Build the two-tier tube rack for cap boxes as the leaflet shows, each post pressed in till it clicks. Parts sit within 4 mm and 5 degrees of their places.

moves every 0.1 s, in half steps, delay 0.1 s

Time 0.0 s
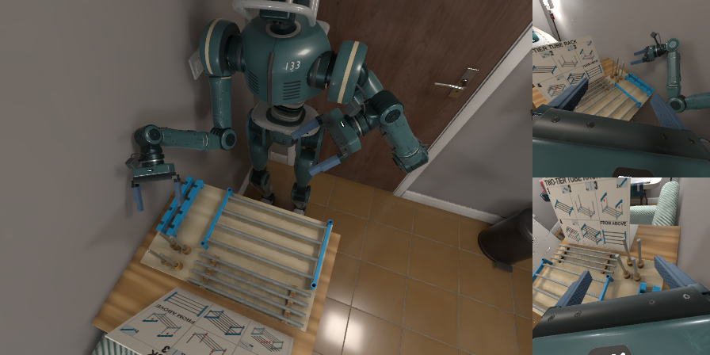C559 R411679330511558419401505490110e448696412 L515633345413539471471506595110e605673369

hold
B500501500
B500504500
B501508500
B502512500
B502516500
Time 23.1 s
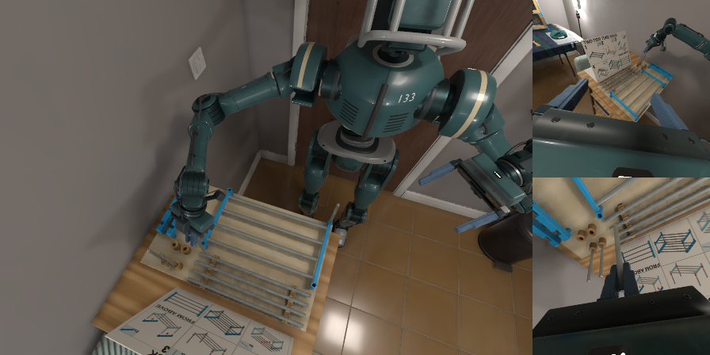C559 R440683304477590464583500445009e447647399 L586633309413539470470506595110e676673334

R606500470500478500500
R607500468500476500500
R605500469500478500500
R606500470501478498500e525506450
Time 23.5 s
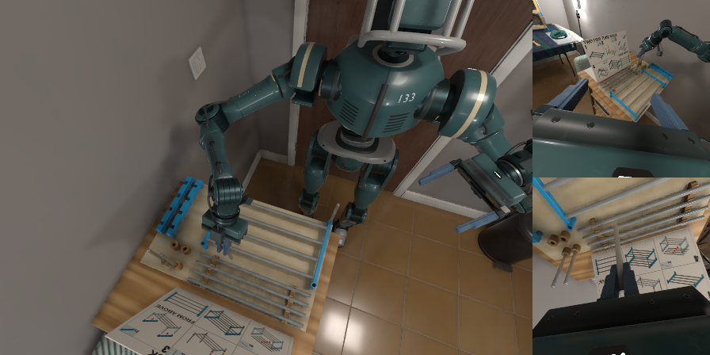C559 R464683297483590461592500460009e451649391 L586633309413539470470506595110e676673334

R607500468501478498500e529504447
R606500470500478500500e531502446
R606502470500478500500e536504446
R606500470500478500500e541504444
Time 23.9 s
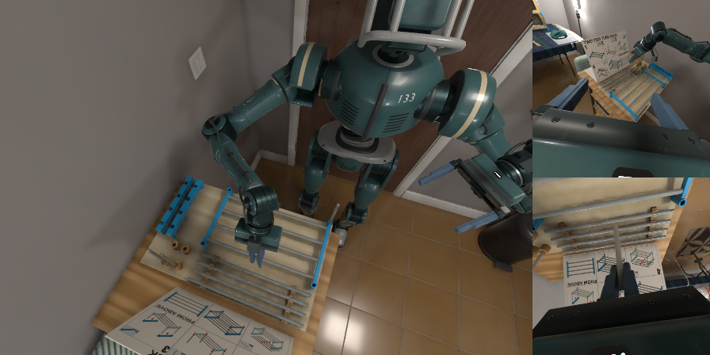C559 R488683290490590459597500476009e457650379 L586633309413539470470506595110e676673334

R609500469500478500500e546502444
R607500468498478499500
R605498469498478499500
R603500472500478500500
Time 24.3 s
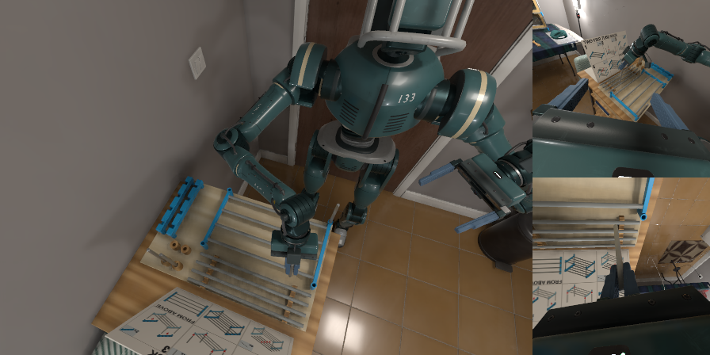C559 R512683283497590457600500493009e467651367 L586633309413539470470506595110e676673334

R585508477500482500500
R558516483500488500500
R530524492
R510528498498498499500
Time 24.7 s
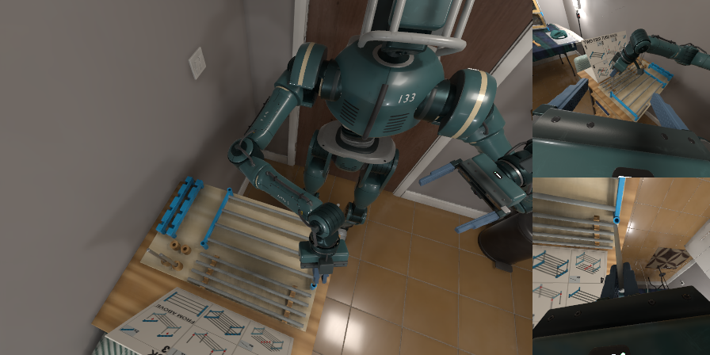C559 R528685279502591458600500504009e478652358 L586633309413539470470506595110e676673334

R500518500
hold
R500500500
hold
R500502500
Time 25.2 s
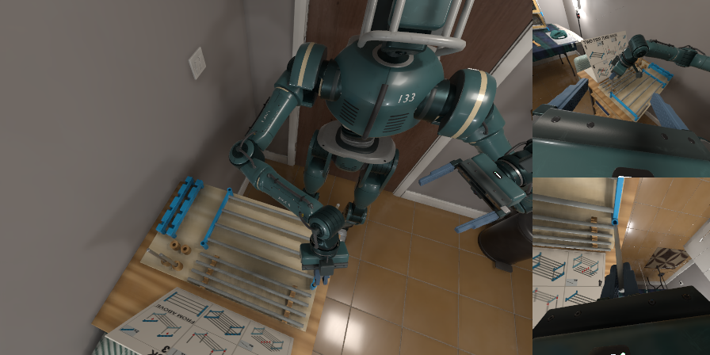C559 R528689279502590457600500505009e478654358 L586633309413539470470506595110e676673334

R500506500
R500508500502500501500
R500510500
R500512500
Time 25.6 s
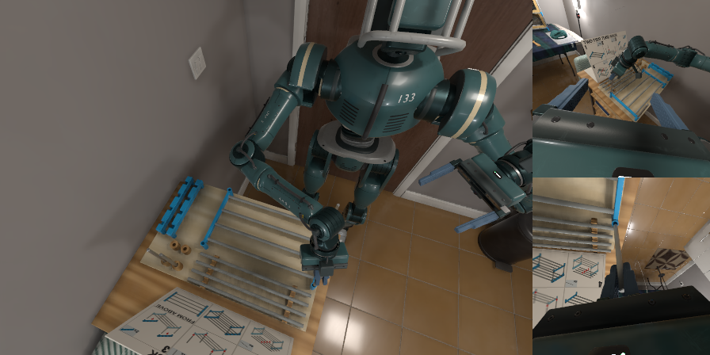C559 R528690279502591458600500505009e479654358 L586633309413539470470506595110e676673334

R500512500
R500510500
R500510500
R500510500
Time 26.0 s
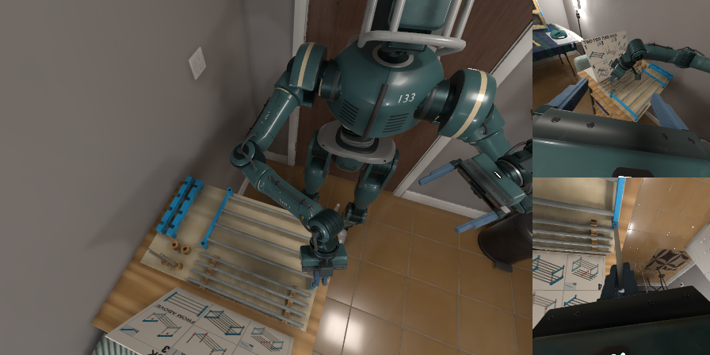C559 R529692279502591458600500505009e479655358 L586633309413539470470506595110e676673334

R500512500
R500518500
R500514500
R500510500
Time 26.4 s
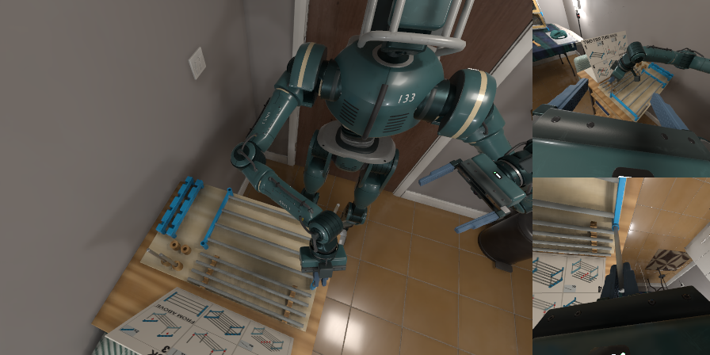C559 R528695279502591458600501505009e479656359 L586633309413539470470506595110e676673334

R500510500
R500512500
R500512500
R500510500e497498501
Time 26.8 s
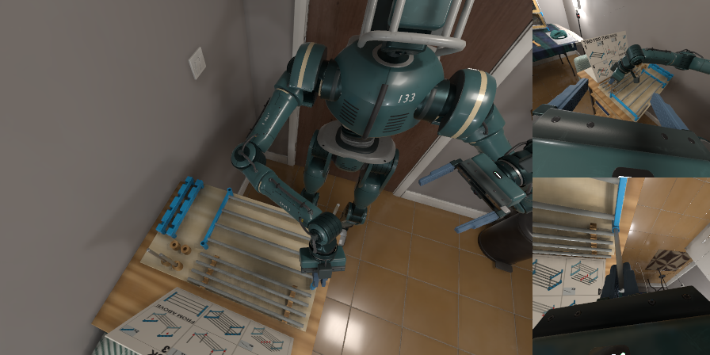C559 R528698279502591458600501505009e479658359 L586633309413539470470506595110e676673334

R500512500
R500516500
R500522500
R500526500
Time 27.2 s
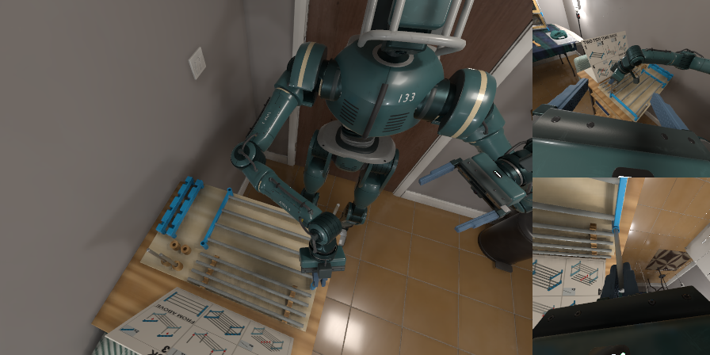C559 R528698279502590457600501505009e479657359 L586633309413539470470506595110e676673334

R499502497
R501502498
hold
hold
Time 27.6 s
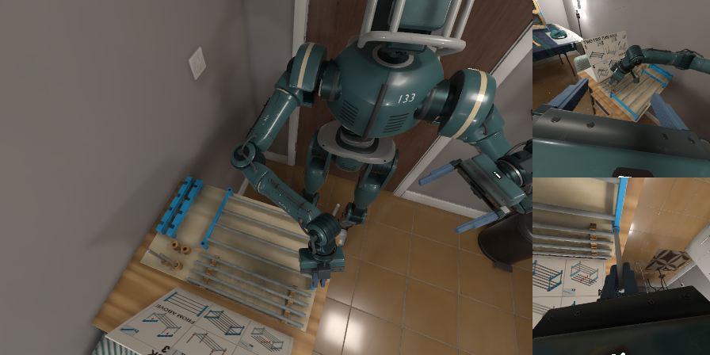C559 R528698278502590457600500505009e479658359 L586633309413539470470506595110e676673334

hold
hold
R500500500500500500500
hold
hold
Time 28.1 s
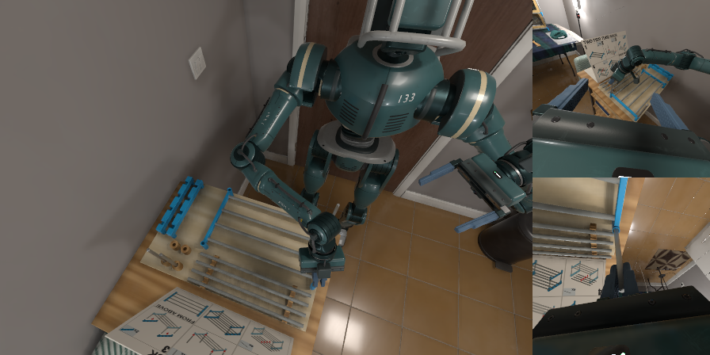C559 R528698279502590457600500505009e478658360 L586633309413539470470506595110e676673334

hold
hold
R501500498500500500519
hold
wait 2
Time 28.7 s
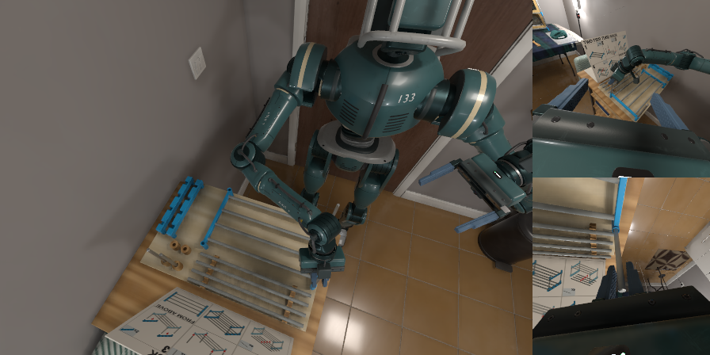C559 R528698278502590457600500505028e479658359 L586633309413539470470506595110e676673334

hold
hold
R499490502502500501500
R500474504
R502450505
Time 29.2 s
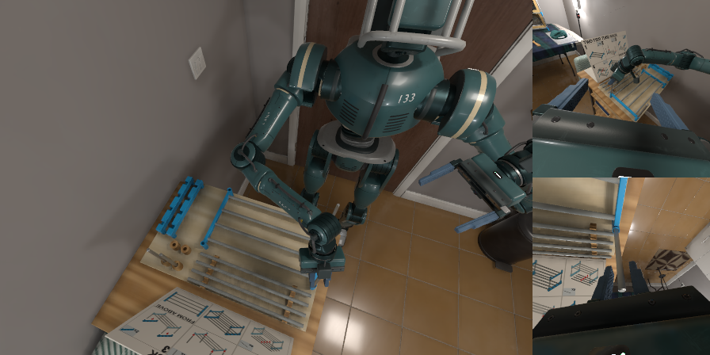C559 R528697279502591458600500505028e479657359 L586633309413539470470506595110e676673334

R501428507
R483426508500502500500
R455442512501508498500
R427466515503514499500
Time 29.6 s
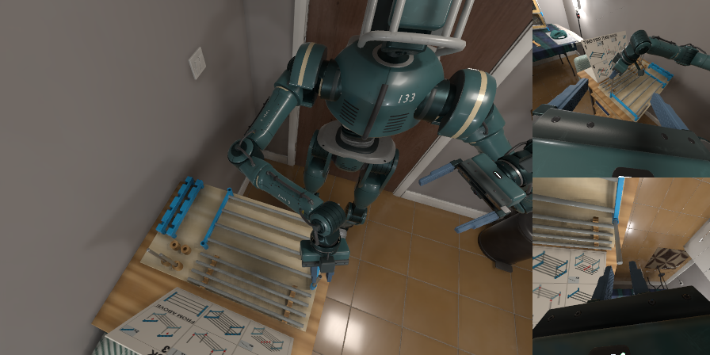C559 R527683280501591458600500504028e477651358 L586633309413539470470506595110e676673334

R407488517502518501500
R398500517500520500500e449494545
R394504520501522498500
R395502518503522499500
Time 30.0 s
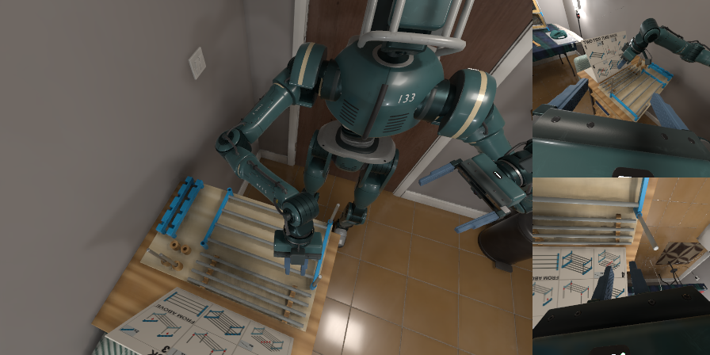C559 R508679284496591458600500491028e467649366 L586633309413539470470506595110e676673334

R395504518502520501500
R394504520502520501500
R394502520502522501500
R394502520500522500500
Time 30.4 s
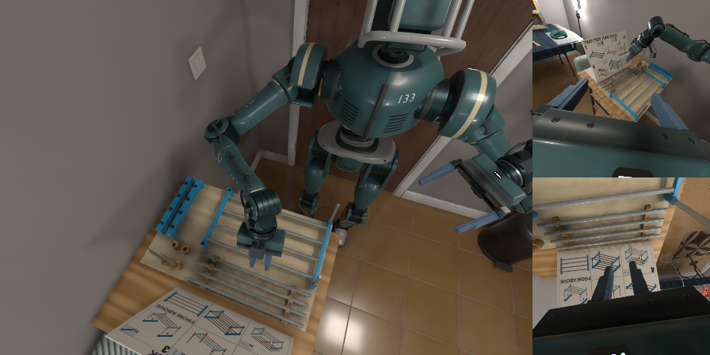C559 R484680288491591461597499476028e459649376 L586633309413539470470506595110e676673334

R394502520501520498500e474488538
R395502518503520499500
R395500518502522501500
R396502521500520500500
